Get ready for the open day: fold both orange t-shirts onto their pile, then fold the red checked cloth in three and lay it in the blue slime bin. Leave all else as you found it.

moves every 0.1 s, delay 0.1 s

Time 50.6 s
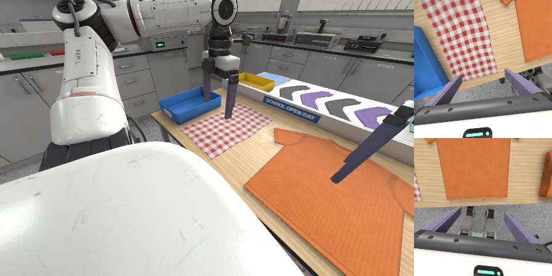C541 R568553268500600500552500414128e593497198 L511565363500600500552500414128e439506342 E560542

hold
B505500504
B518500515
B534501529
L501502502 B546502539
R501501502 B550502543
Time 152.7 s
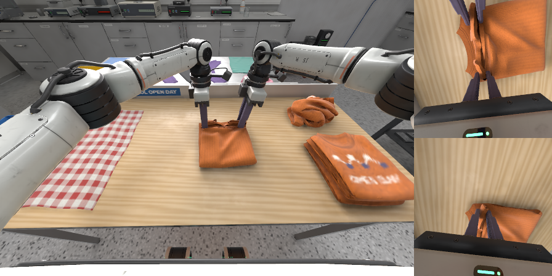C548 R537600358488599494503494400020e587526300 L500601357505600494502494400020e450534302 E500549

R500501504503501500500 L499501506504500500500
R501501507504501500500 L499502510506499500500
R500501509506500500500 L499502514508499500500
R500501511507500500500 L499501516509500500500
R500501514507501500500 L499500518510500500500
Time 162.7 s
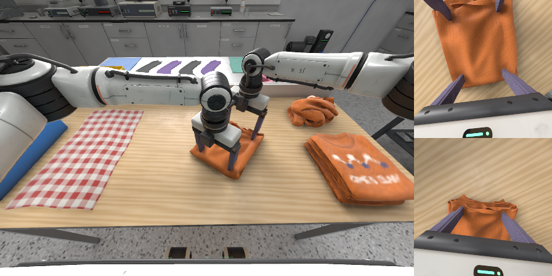C548 R536604350500600500579500438113e589526299 L510603317505600507579500438112e432529301 E500549

R510503491499512500500 L495502503500512500500
R510504490500512499500 L495503504500512500500
R510504489500512499500 L496503504500512500500
R510504489499513500500 L496502504500513501500
R510504489499513500500 L496502505500513501500
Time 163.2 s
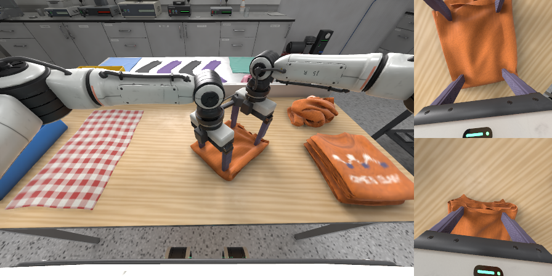C548 R541604346500600500563500423113e595525297 L508603319507600506563500422112e430530301 E500549

R509504488499513500500 L496502506500513500500
R509504487499514500500 L496502507500514500500
R509504487499514499500 L497502507500514500500
R508503487499514499500 L498502507500514501500
R507504486499515500500 L498502507500514501500
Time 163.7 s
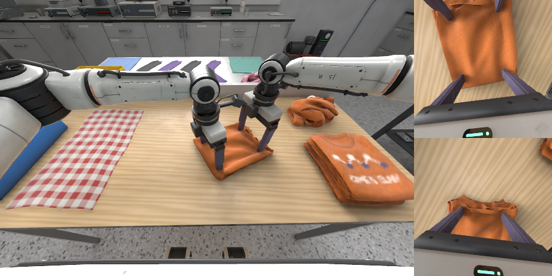C548 R545604340500600500542500409113e602524293 L506603322508600503541500409112e428532301 E500549

R507504486500515500500 L499502507500515500500
R507504485499515499500 L499502508500515500500
R506504485499515499500 L500502508500515500500
R506504485499514500500 L501502508500514500500
R505504485499514500500 L501502508500514500500
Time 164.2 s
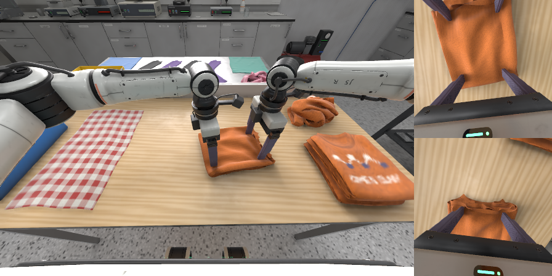C548 R548604333500600500515500401112e607523290 L506603326509600501515499401112e429533301 E500549

R504504485499515500500 L502502508500515500500
R504504485499515499500 L502502508500514500500
R504503485499514499500 L503502507500514500500
R502504485499514500500 L504502507501514500500
R502504486499514500500 L504502507501514500500
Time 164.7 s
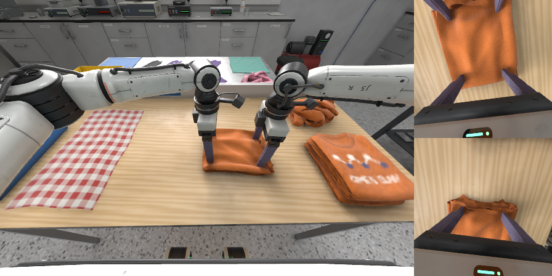C548 R550604325500600500489500401113e612522286 L507603330509600498488499401112e432534301 E500549

R502503486499513499500 L504502507500513501500
R501504487499513499500 L505503507500513500500
R500504487499513500500 L505503506500513500500
R500503487499512500500 L505502506500512500500
R500503488499511500500 L506503506500511500500
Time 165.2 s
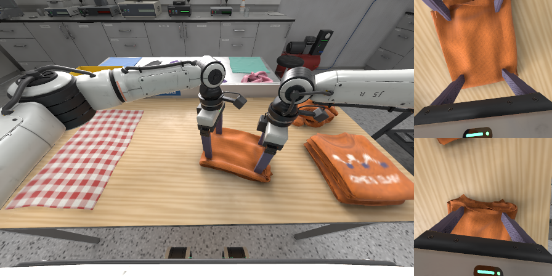C548 R550604319500600500465500406112e614522284 L510603333508600496464500407112e437535302 E500549

R499504489499511500500 L506503505500511500500
R499504490499511499500 L505502505500511500500
R499503490499511499500 L506503505500510500500
R499503490499510500500 L506503504500510500500
R499504491500509500500 L505502503500509500500
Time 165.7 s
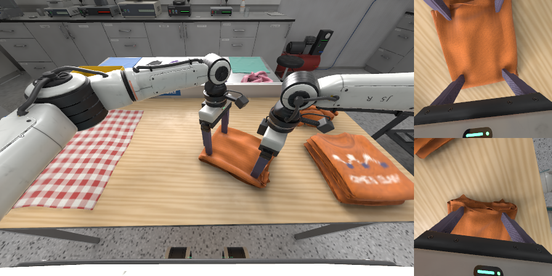C548 R549604314500600500447500415112e615522283 L513603336507600495447499415112e442536302 E500549

R498504492500508500500 L505502503500508500500
R498503492499508500500 L505503503500508500500
R498503493499507500500 L505503503500508500500
R499503494499506499500 L504502503500506500500
R499503496499504499500 L503502502500504500500
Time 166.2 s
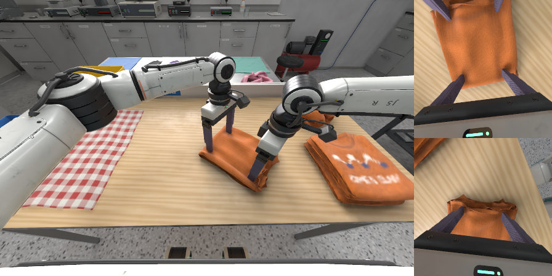C548 R548604310500600500435500424112e616521282 L515603338506600494435499424112e447536302 E500549

hold
hold
hold
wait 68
R500496499 L500495500
R501489499 L500488500
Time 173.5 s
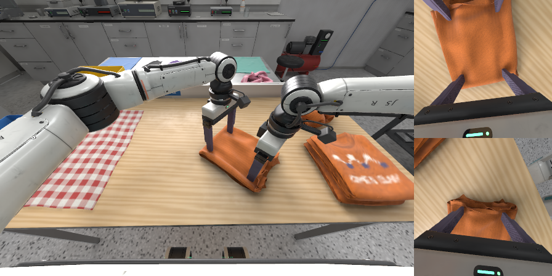C548 R548603310500600499434500425112e616521283 L516603338506600494433499426112e448536302 E500549

R501485499 L500484500
R500484499 L500484500
R500490500 L500490500
hold
hold
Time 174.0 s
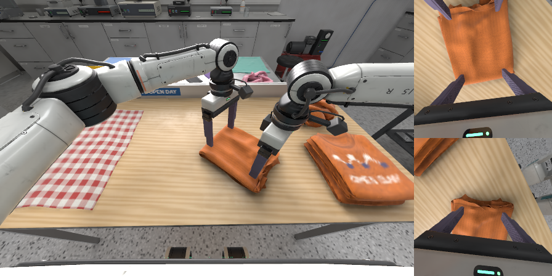C548 R548597309501600499434500425113e616519281 L516596338506600494433499426112e448533302 E500549

hold
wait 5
R500498505500497500494 L497499499500496500494
R501496511500493500500 L493497499500493499500
R501495514499491500500 L491496499499491499500
R501495515499490500500 L491496499499490500500
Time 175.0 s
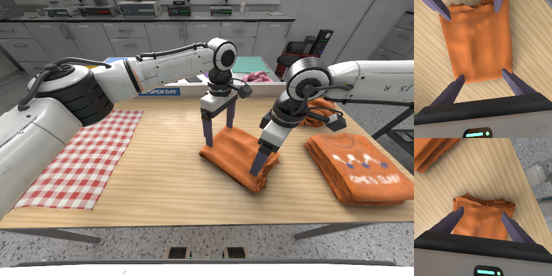C548 R548596312501600499437500422113e616519282 L514596338507600494437500422112e446532302 E500549

R501494516499489500500 L491496498499489500494
R501494517499488500494 L490495498499488499500e486495500
R501494518499487500500 L490496498499487499494
R502494519500486500494 L490497498498486500500
R501494520500485500500 L490497497498486500494
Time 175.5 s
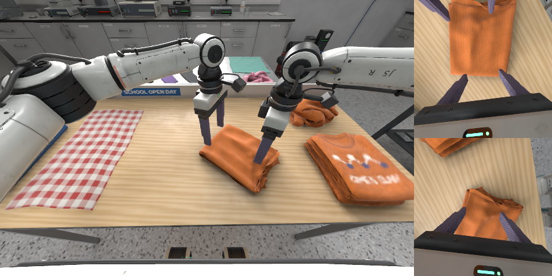C548 R548593321501600497456497410101e612519285 L509593337510599495456499410094e438531302 E500549

R501495520499485500494e490497507 L490497496499485499500
R500496519499484500500 L490497497499484499494
R500496519499483500494 L490497497498484499500
R500497519499483500500 L491498496498484499494
R500498518499483500494 L492499495498483500500
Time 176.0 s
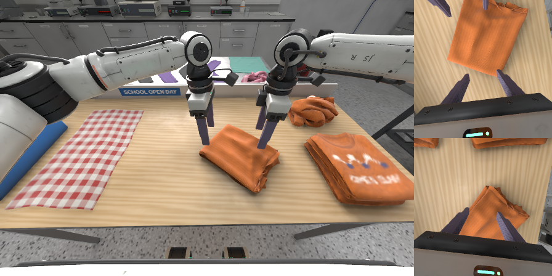C548 R549590332502600495486495401083e607518289 L503591335513599495485497401082e430531301 E500549

R499499517499483500500 L493499495498482500494
R498500516499482500494 L494499496498483499500e488495497
R495501516499482500500 L495500496498483499494e489495497
R492502515499483500494 L496500495498483499500e492498498
R488503514499483500500 L498500495499483499494e492501498
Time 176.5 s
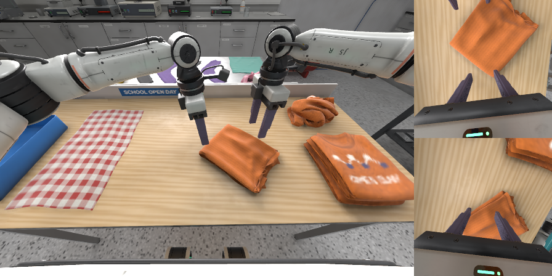C548 R547590341504600493519492402071e599520294 L500591332515599497518494402064e423530299 E500549

R485503513500483500494 L498500496499483499500
R483503512500484500500 L499501496498484500494
R482504511499485500494 L500502495498485500500
R481505510499485500500 L501503495499485499494
R480506509500486500494 L501505495499486499500
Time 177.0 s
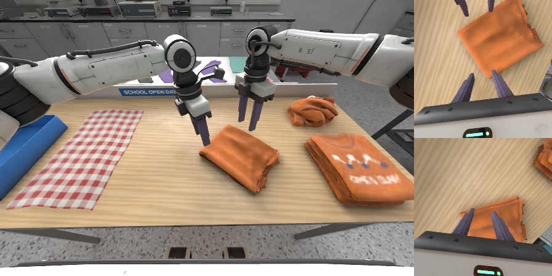C548 R539592348506599492549490413053e587522299 L499592330517599499548491413052e420530298 E500549

R480505508500487500500 L501506495499487499495
R481505507499488500494 L501506495499488499500
R482505506499488500500 L502506496499489500500
R483505505500489500500 L502506496499490500500
R485505504500491500500 L502506496499491500500
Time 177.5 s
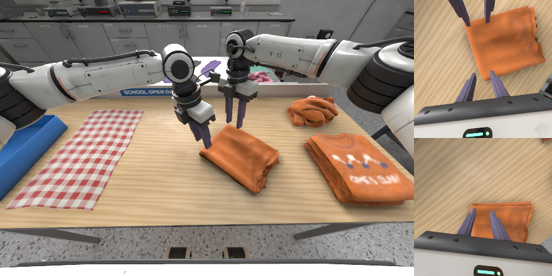C548 R528595352508599491569488429041e574525303 L500595327518598502568489428041e418532298 E500549

R487505503500493500500 L501505497499492499500
R492503502500496500500 L501503498
L501501500500499500500
hold
hold
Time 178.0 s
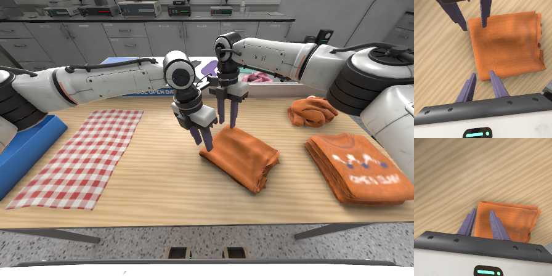C548 R523596353509599492577488437041e567526303 L501597326519598503576488436041e417533298 E500549

R500501500 L500500500
R501505500 L500504500
R502511500 L501507500
R502514500500499500500 L502508499
R501515500 L502507499
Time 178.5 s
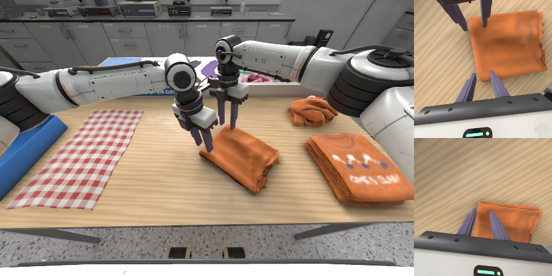C548 R523599353509599492577488437041e568527303 L501598326518598503576488436041e418534298 E500549

R501515500 L501506499
R502513500 L501505500499500500500
R501508500 L501502500
R501506499
hold
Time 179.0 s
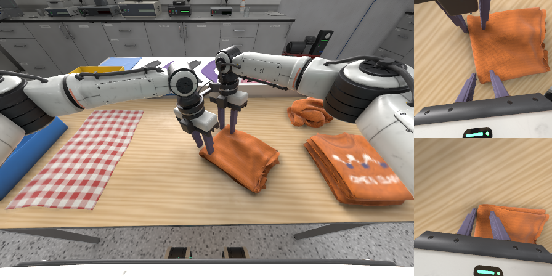C548 R524605353509599492577488437041e568530304 L501601326518598503576487436041e418535298 E500549

R501505500
R501504500500500500500 L500501500
L500502500
hold
hold
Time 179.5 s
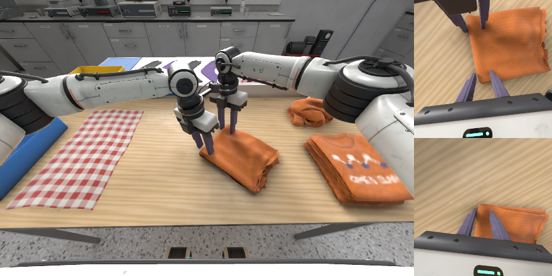C548 R524605353509599492577488437041e568530304 L501601325519598503576487436041e418535298 E500549

L500500501
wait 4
R501504500500500500495 L500500500500500500495
hold
hold
L501500501500500500495
R500504500500500501495
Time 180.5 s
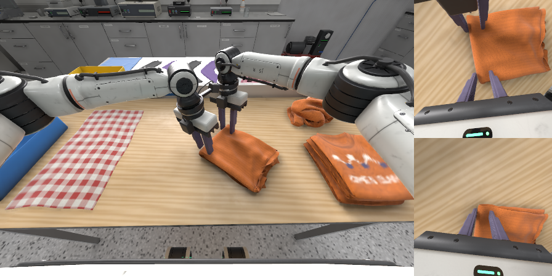C548 R524605353510599492577487437036e568530304 L501601326519598503576487436031e418535298 E500549

L500501500500500500495
R499504501501500501495
L500501501500500500495
R499504500500500500495 L500501501
L500501500500500500495
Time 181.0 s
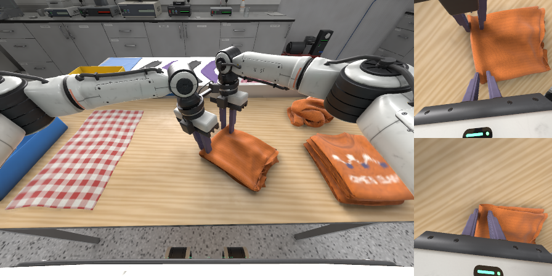C548 R524605353510599493577488437024e568530304 L501601326519598503576488436021e418535298 E500549

R499505501500500501495 L500502500
L500502501500500500495
R499504500500500501495
L500501501500500500497
R500504500500500500495 L501501500
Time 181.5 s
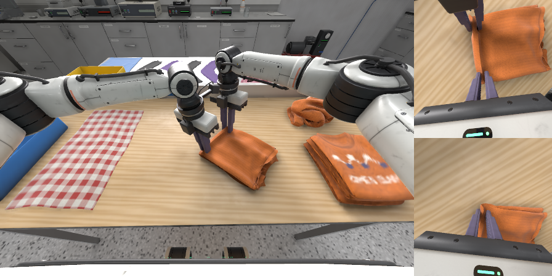C548 R524604353509599492577488437018e568530304 L501602326519598503576488436007e418536298 E500549

L501502500500500500497
R500505500500500500495
hold
R501504500
L500502500
R501505500500500500496
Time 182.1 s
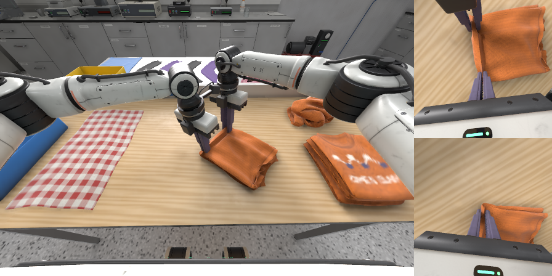C548 R524604353509599492577488437013e568530304 L502602326519598503576488436004e419536298 E500549

hold
L500502501
hold
R500505500500500500497
L501502500
R500505501500500500497
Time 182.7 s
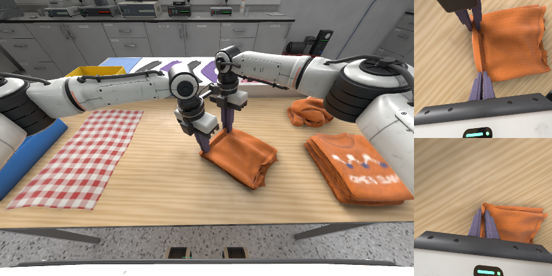C548 R524604353510599492577488437011e568530304 L502603326519598503576488436004e418536298 E500549

hold
hold
R501505500
hold
hold
L500499500500500500537
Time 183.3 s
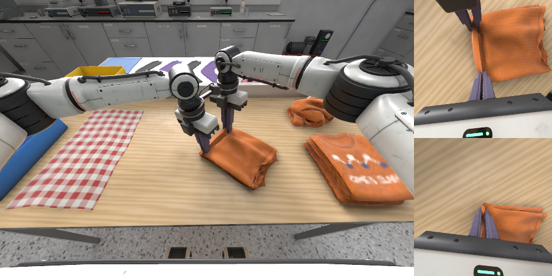C548 R524604353510599492577488438010e568530304 L502603326519598503576488436004e419536298 E500549

L500497500499500501500
L500496500
L501496500
L500497501
L500499501
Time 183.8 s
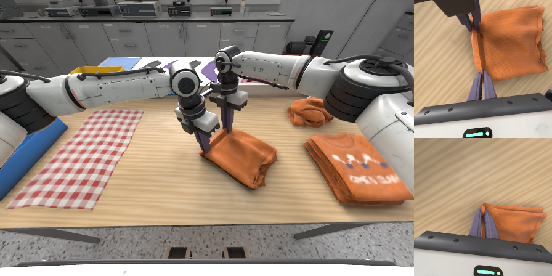C548 R524604353510599492577488438010e568530304 L502601325518598502576488436018e419535298 E500549

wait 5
L500501501
hold
hold
hold
L500504501
L499507502
L499507503
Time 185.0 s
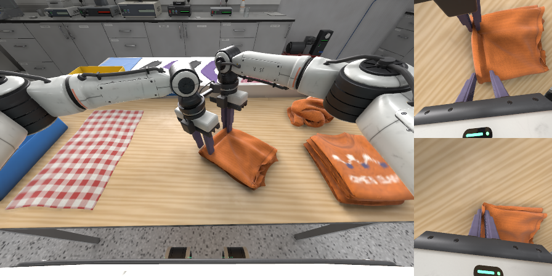C548 R524604353510599492577488437010e568530304 L502602326518598502576488436041e419535298 E500549

L499507503501501500500
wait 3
L500502500
hold
L500503501
hold
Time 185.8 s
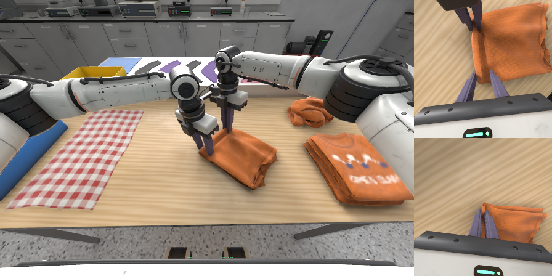C548 R524604353510599492577488437009e568530304 L501604326518598503575488435041e419537298 E500549

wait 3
L500503501500500500495
hold
hold
R500505501 L500503501
R500505501500500501497 L500503501500499500495
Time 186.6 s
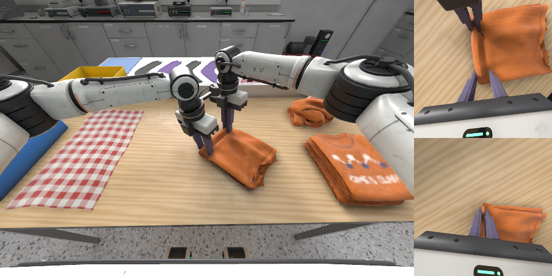C548 R524604353510599493577488437009e568530304 L502604327518598503575488435036e419537298 E500549

R500505500500500501505
L499504501500500501495
hold
L499504501500500501495
hold
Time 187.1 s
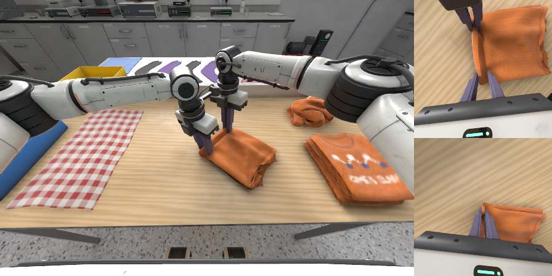C548 R524604353509599493577488438009e569530304 L502604327519598503575488435024e419537298 E500549

L499504501500500501495
hold
L498504501500500501495
hold
L499504501500500500495
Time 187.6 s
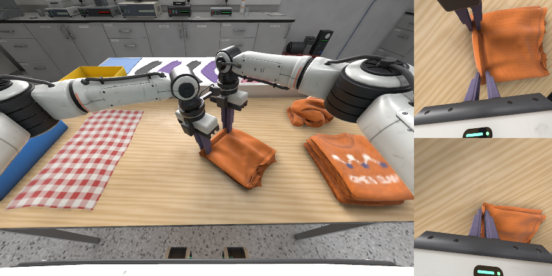C548 R524604353509599493577488438009e569530304 L502604327518598503575488435017e419537298 E500549

hold
L499504501500500501496
hold
L499504501500500501496
hold
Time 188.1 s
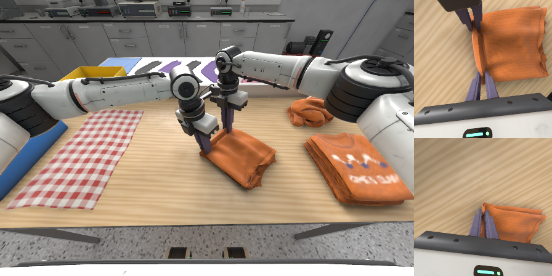C548 R524604353509599493577488438009e569530304 L502604327519598503575488435012e419537298 E500549

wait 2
R499499502501500501504 L498498501502500502496
R498492503502500502500 L497491502503499503500
R498487503503501504500 L497487503503499504497
R497483503504501505504 L497483504503499504500
R497480504504500504500 L497480504504500504500
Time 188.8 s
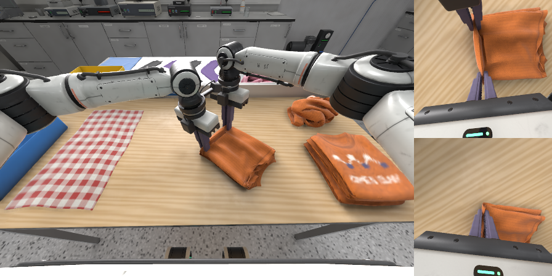C548 R523601354506600495577492437007e571528303 L501600327515599506576492436008e420534298 E500549

R496479505504500504500 L496479504504500505500
R496478506504500505500 L496478505504499505497
R496478507504500506500 L496478507504499505500
R495478508504500506504 L495478508505499506500
R494478509505500506500 L494478509505499507500
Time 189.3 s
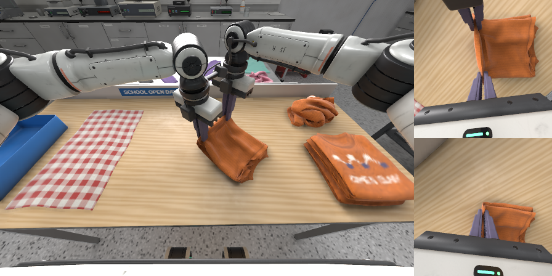C548 R521589357497600503577505437007e577523302 L499589330506599513577504437007e423526299 E500549

R494477510506500506500 L494477510505499507500e510481499
R494477512506500506500 L494477511505499506500e508481498
R493477513505500506500 L493477513506499506500e509482498
R493477515505501507500 L492477515506499507500
R492478516506501507500 L492478516506499507500
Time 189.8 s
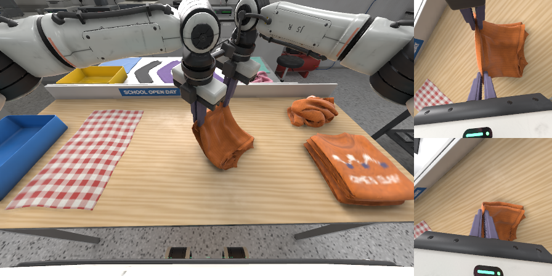C548 R517576363485598513576520438007e580519301 L495576336494597523577520439007e428516298 E500549

R493479518506500507500 L492478517506499507500
R492479519506500506500 L492479518506499507500
R492480519506500506500 L492480519506499506500
R492480520506500506500 L491481520506499506500
R493481521506501506500 L492482520505499506500
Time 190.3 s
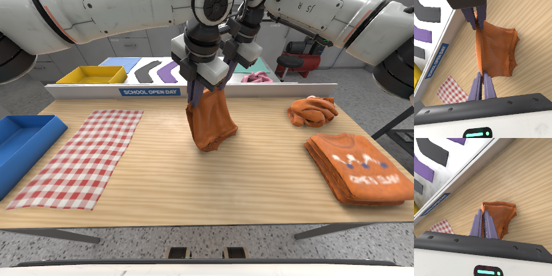C548 R513564372473594523572535440007e578517300 L490564345481592533575536444007e433509297 E500549

R492483521506501506500 L492483520505499506500
R493485520505500506500 L492485519505499506500
R493487520505500505500 L492486519505499506500
R493488519505501505500 L493487519505499505500
R494489518504501505500 L492488518505499504500e507492497
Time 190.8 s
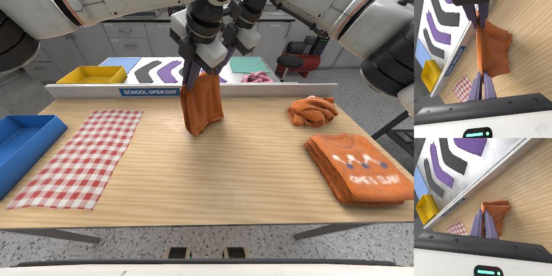C548 R509555383463588531567548444007e572516301 L486555356470587540571548449007e439505296 E500549

R495490517504500504500 L493490516504499504500
R495491516504500503500 L495492515503500504500
R496493514503501503500 L495493513503500503500
R497496508502501502500 L497496507502500502500
hold
